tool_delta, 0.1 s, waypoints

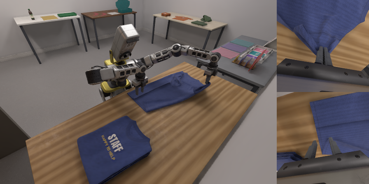R 24 637 737, 0 100 0, 76 0 65, 40. L 567 618 851, 6 100 -7, 76 0 65, 3. Base. Camera 1540, 1 65 76, 100 -2 0

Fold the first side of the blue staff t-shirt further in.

R500500501500500500500 L516501489499503500498 B500500500
